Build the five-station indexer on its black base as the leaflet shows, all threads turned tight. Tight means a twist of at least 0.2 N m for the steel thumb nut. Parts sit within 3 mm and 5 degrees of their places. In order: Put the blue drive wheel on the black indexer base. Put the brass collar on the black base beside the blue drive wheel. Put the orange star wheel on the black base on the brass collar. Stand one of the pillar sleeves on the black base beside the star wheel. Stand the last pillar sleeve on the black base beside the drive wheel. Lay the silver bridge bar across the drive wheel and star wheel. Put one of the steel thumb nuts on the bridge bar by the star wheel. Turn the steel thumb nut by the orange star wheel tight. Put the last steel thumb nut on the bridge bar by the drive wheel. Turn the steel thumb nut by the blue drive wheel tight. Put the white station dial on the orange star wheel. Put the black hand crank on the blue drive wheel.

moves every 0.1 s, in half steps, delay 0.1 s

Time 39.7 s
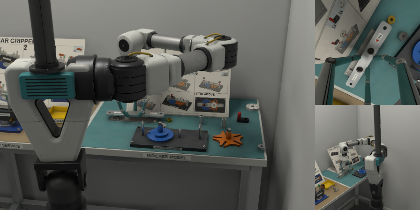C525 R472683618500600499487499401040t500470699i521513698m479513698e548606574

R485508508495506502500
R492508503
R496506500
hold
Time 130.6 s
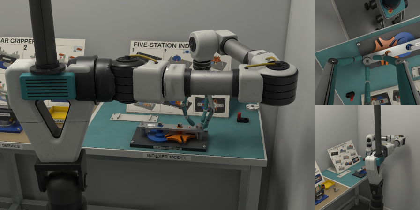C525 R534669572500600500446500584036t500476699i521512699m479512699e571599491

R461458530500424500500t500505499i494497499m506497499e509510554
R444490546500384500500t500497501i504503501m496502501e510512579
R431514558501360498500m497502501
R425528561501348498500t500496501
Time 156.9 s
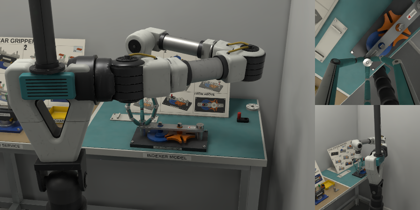C525 R483672580500600500494500400021t500483699i515508699m485508699e565606548

R496496498500668500500
R496496498500668500500
R496498498500668500500
R496498498500668500500e504496491
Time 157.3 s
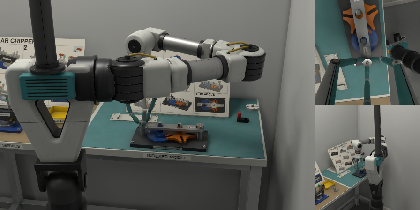C525 R483672580500600500413500452021t500483699i514509699m484507700e565606548

R498498499500660500500
R498496499500620500500i486494495m515490494
hold
hold
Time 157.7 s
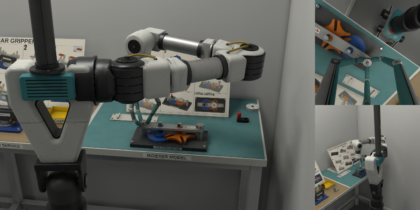C525 R483672580500600500402500519021t500483699i514509699m484508700e565606548

hold
hold
hold
R498496499500452500500t500507498i489495497m511492496
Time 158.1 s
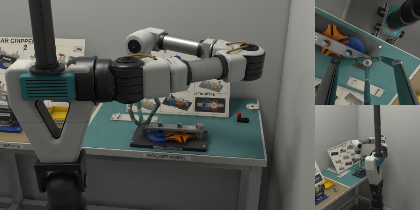C525 R483672580500600500403500524021t500483699i514509699m484508700e565606548

R498496499500402500500t500502499i496498499m504497499
R498496499500360500500t500499500i501500500m500501500
R498498499501342498500t500499500i501500500m499501500e502498492
R496498498501336498500t500498500i502500500m499501500
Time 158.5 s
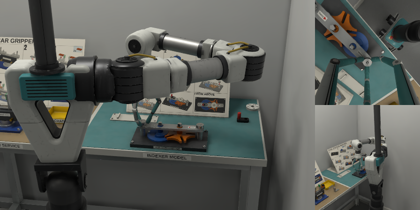C525 R483672580500600500406500466025t500481699i515511700m483508700e565606548

R497498496501334498500t500498500i502500500m498502500
R497498496500332500500t500497500
R498498499500332500500
R498498499500332500500i502501499m498502499e503498490
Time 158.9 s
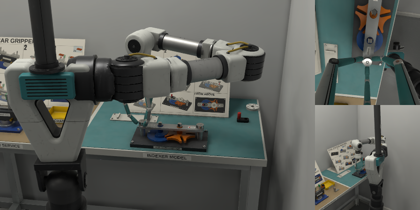C525 R483672580500600500467500406030t500478699i517511700m481510700e565606548

R496498498500332500500m499501499
R496498498500332500500t500499501i502500500
R497498496500332500500
R499498497500332500500
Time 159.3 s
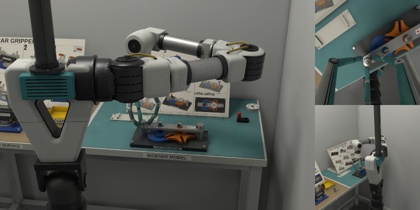C525 R483672580500600500543500410033t500477699i519512699m480511699e565606548

R499498497501332498500e504496491
R498498499501332498500
R496496498500332500500
R496498498500332500500
